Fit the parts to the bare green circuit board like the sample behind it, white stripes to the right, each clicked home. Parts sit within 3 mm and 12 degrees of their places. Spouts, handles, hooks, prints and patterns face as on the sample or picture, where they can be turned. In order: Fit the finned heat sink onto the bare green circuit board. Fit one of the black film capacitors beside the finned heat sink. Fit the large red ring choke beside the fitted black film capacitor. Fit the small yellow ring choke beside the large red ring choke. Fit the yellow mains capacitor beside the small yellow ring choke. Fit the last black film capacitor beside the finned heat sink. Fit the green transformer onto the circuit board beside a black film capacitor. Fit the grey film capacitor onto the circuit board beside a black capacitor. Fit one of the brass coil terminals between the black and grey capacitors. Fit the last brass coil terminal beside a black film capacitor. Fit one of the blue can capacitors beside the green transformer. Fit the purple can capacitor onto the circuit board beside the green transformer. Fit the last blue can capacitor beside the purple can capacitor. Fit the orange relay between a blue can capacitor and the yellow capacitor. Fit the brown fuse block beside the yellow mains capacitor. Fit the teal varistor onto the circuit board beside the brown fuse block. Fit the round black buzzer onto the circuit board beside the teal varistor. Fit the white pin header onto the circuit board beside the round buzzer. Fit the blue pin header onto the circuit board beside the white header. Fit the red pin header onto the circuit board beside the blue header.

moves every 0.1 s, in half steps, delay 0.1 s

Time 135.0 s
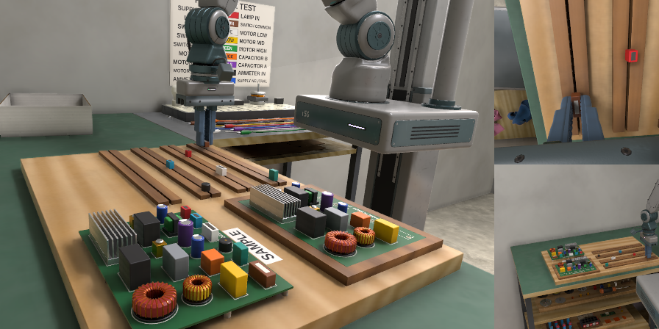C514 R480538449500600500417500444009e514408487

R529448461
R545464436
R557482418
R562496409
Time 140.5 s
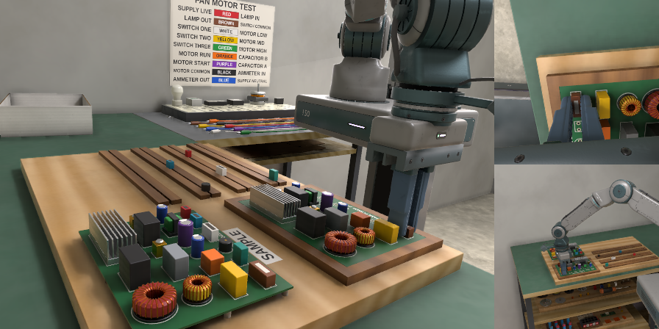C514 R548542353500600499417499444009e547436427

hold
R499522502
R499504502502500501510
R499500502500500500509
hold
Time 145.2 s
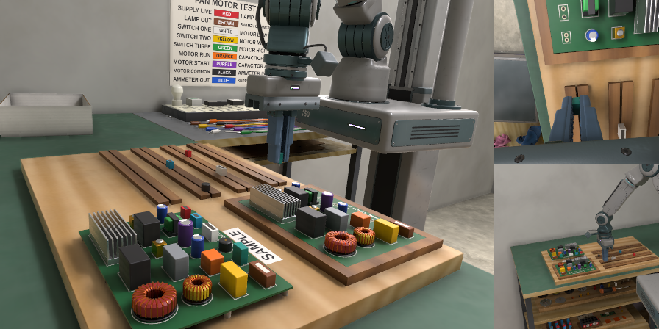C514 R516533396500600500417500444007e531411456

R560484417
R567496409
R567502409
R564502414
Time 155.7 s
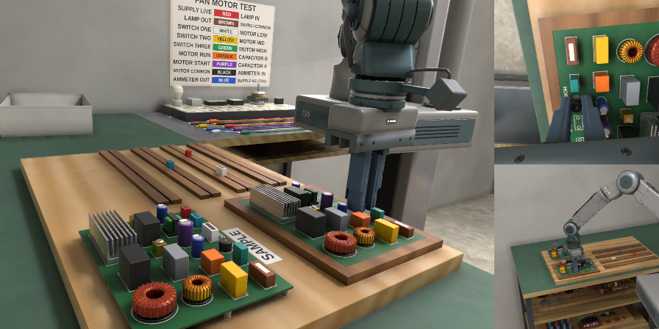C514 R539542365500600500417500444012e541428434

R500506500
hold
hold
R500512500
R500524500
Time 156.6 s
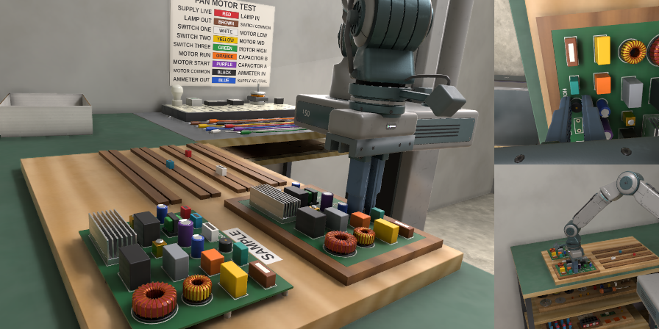C514 R539543365499600499417499444012e541429434

R500544500503500499500
hold
hold
R500522500
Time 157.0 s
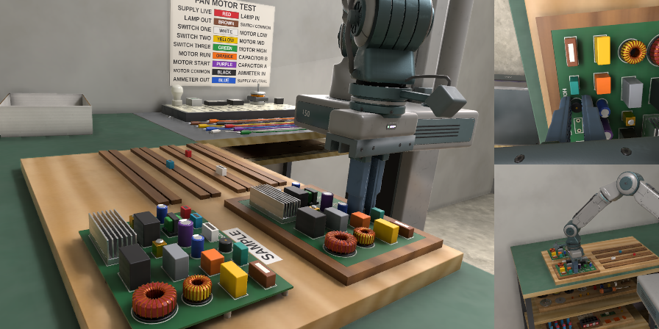C514 R539543365499600500417499444012e541429434

R500506500501500498510
R500502500501500498508
R500498500
hold
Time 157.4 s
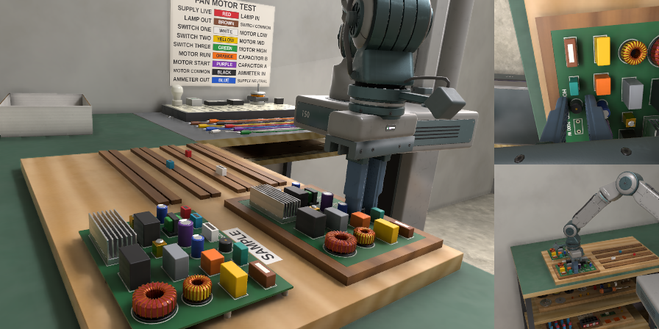C514 R539543365500600500417500444020e541429434

hold
hold
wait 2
R500478500
R499458502
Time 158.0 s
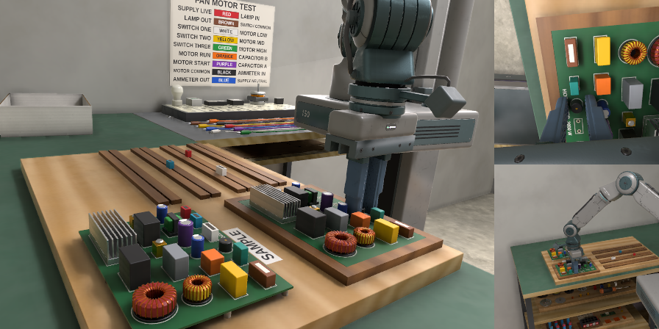C514 R539541365500600500417500444020e541428435

R498446503
R491452509
R471464523
R451480543
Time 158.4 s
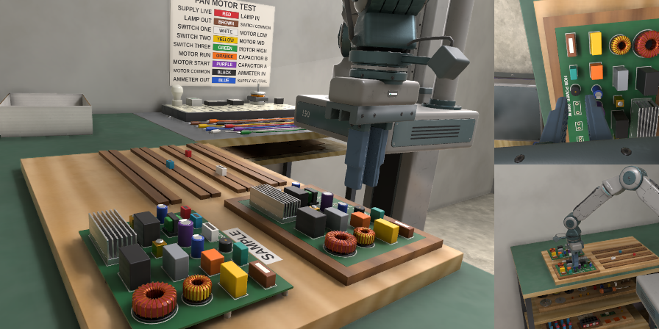C514 R537532367500600500417500444020e541422439

R431490558
R422496566
R416500568
R415500570
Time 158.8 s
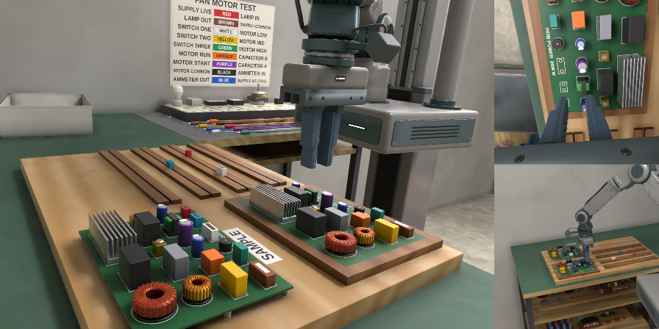C514 R521530380500600500417500444020e533416448

R417500571
R418500569
R419502567
R423504565
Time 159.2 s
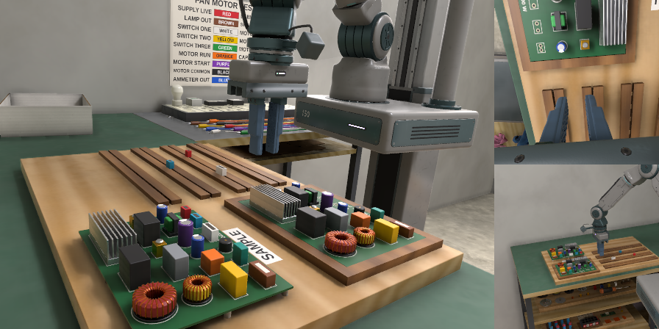C514 R504530394500600500417500444020e525414458

R433510554
R448516544
R466522529
R481522517
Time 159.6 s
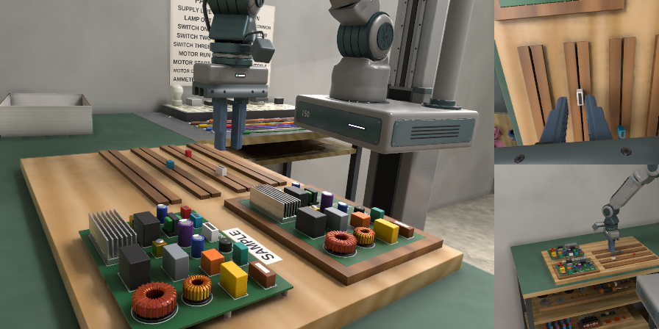C514 R493533404500600500417500444020e520415463

R493516505
hold
hold
hold
R501518498
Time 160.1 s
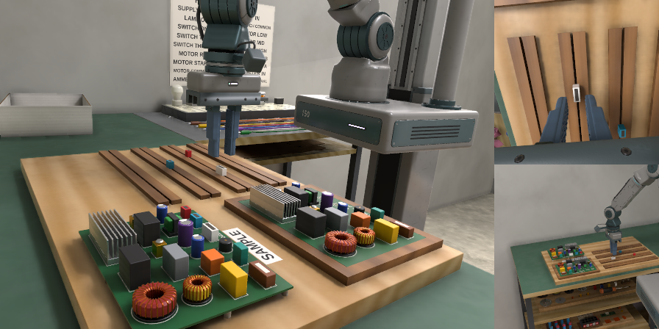C514 R492535404500600500417500444020e519416463

R501534498
R501540498
R500530500
R500518500
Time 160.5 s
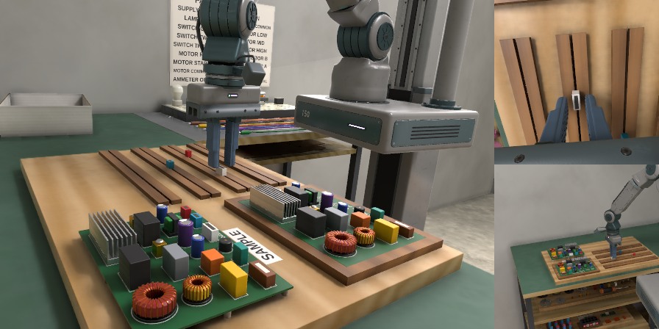C514 R492542404500600500417500444020e517420460

R500506500
hold
R502498501500500500480
R500500500
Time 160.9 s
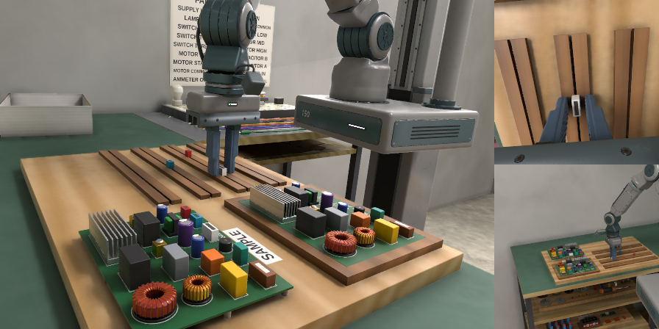C514 R492543404500600500417500444020e517420460

hold
hold
hold
hold
R500480500
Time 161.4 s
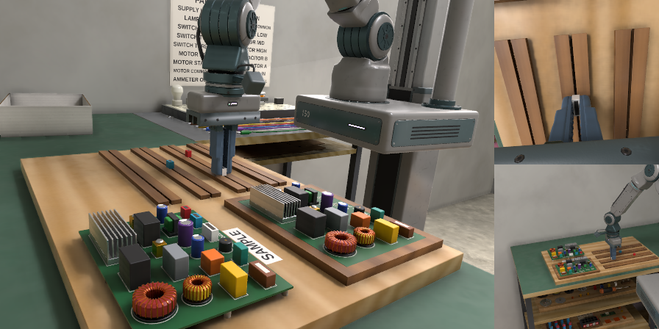C514 R492543404500600500417500444007e517420460

R503458499
R515444490
R532446476
R554462457
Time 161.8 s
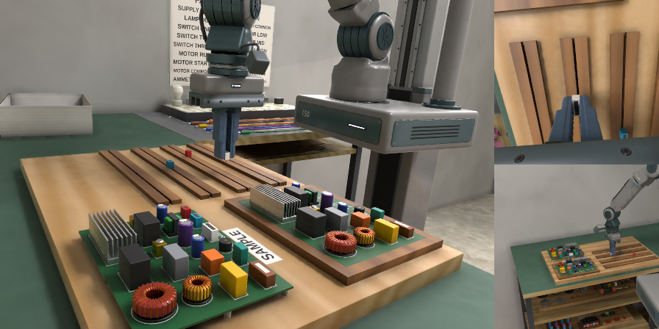C514 R495533402500600500417500444007e521415462

R571478446
R582494440
R584498439
R582500438
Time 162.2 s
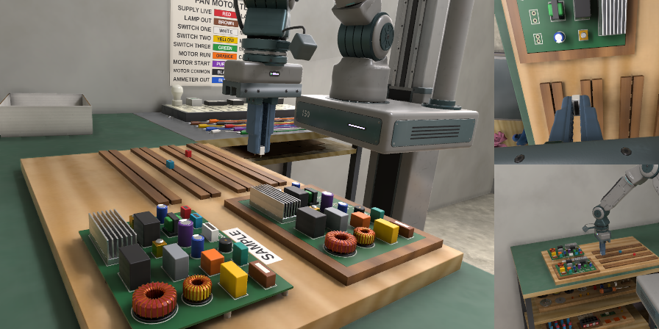C514 R511531390500600500417500444007e528414455

R582500438
R578504443
R568504448
R555508460
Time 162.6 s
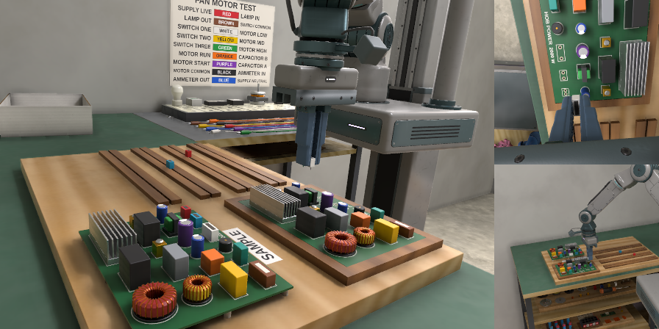C514 R527531378500600500417500444007e536417446

R544512467
R531514478
R518514487
R507508495
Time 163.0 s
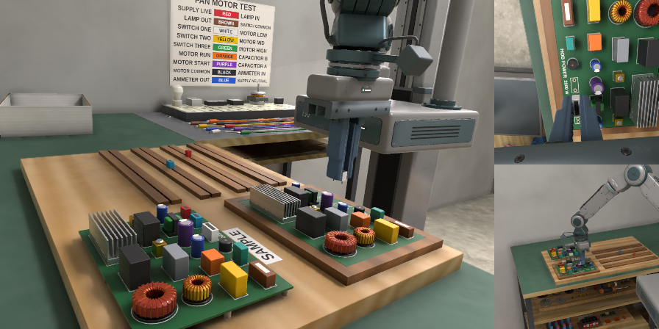C514 R534534373500600500417500444007e539420442

hold
hold
R500500500
R500502500
R501510498
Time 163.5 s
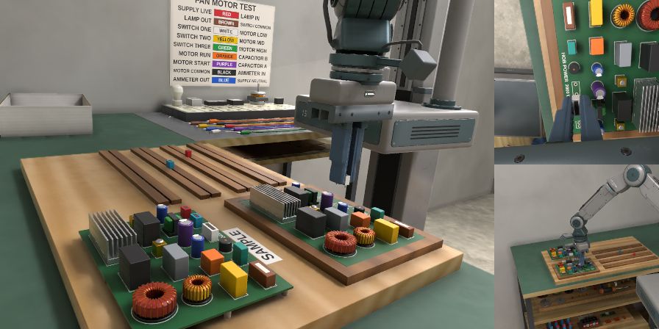C514 R534534373500600500417500444007e539420441

R501520498
R502526497
R502526497
R501522498
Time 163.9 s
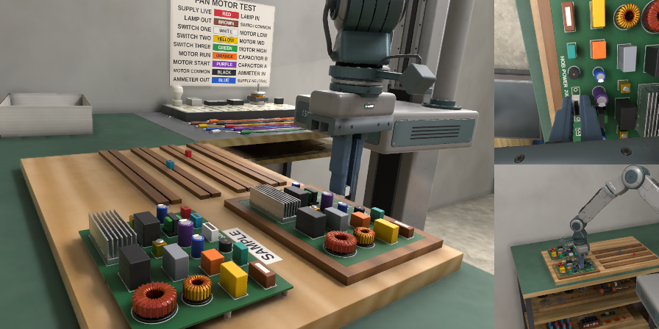C514 R534539372500600500417500444007e538423439

R502518501
R502514501
R500510500
R500506500
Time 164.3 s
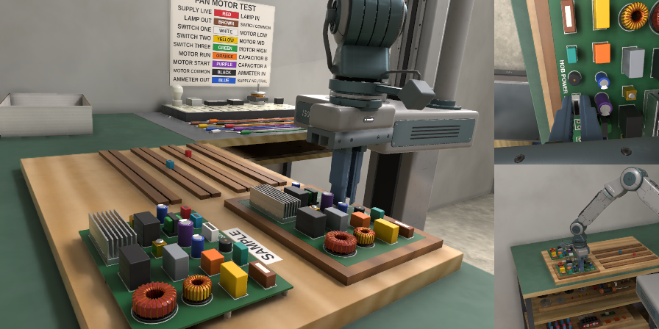C514 R535542372500600500417500444007e538425438

hold
hold
R500512500
R500522500
R500532500
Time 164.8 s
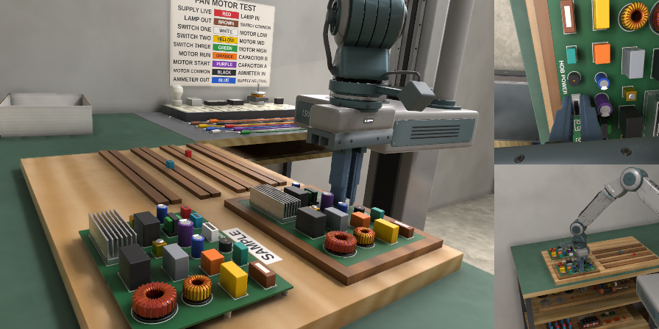C514 R535542372500600500417500444007e538425438

R500538500500502500500
R499540502
hold
hold
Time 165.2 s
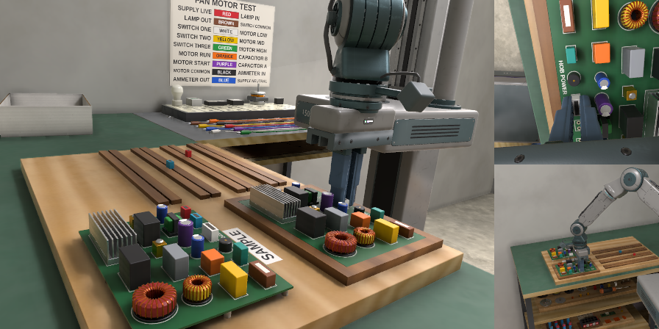C514 R535542372499600499417499445007e539425437

R500520500
R500504500501500498510
R500500500501500498508
hold
hold
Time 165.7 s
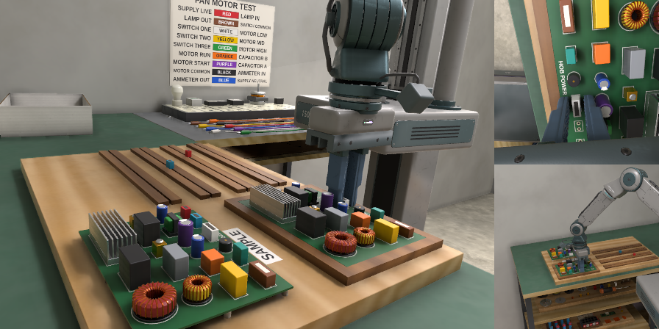C514 R535543372500600500417500444015e538425438

hold
hold
R500476500
R499456502
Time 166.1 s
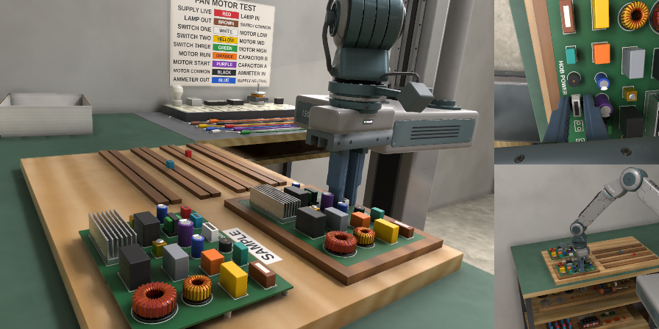C514 R535541372500600500417500444015e538424438

R496446503
R489454508
R466468520
R439480535
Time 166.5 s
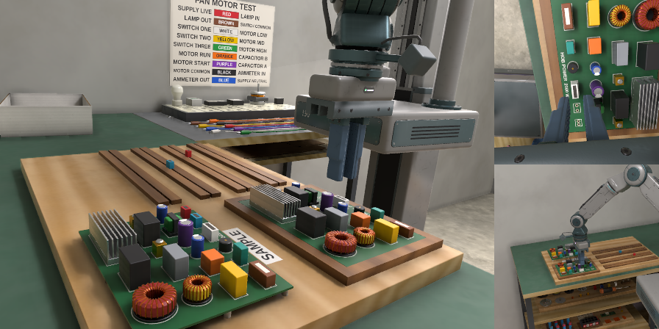C514 R532531374500600500417500444015e538418443

R418492548
R409498552500500500503
R405500555
R403500556
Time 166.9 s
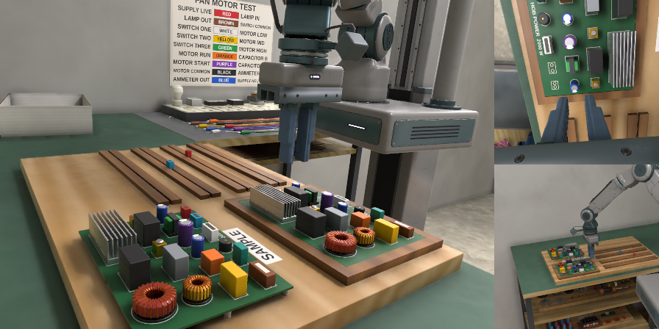C514 R514530384500600500417500444018e530416451

R403500556
R403500556
R404500557
R405502555
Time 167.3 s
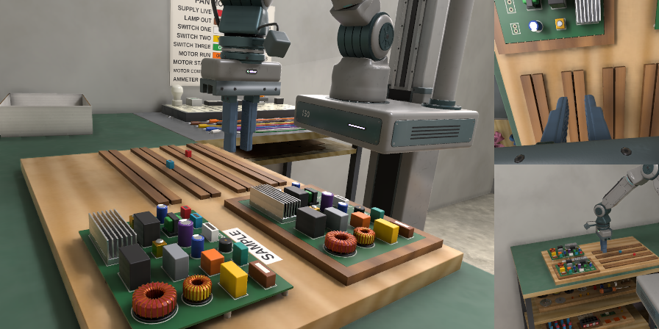C514 R493530396500600500417500445018e520416460

R406502553500498500500
R409504552
R422508546
R438516537
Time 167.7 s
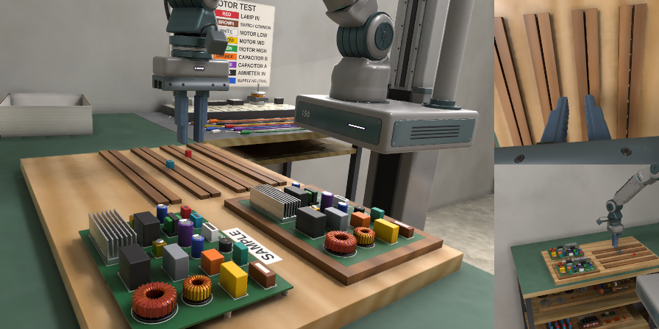C514 R475531406500600500417500444018e512419467

R461522521
R477524512
R491516504
hold
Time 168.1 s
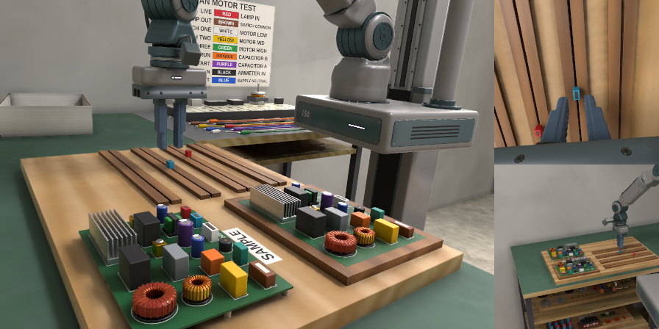C514 R469535410500600500417500444018e508423468

hold
hold
R502518501
R502534501
R503540499
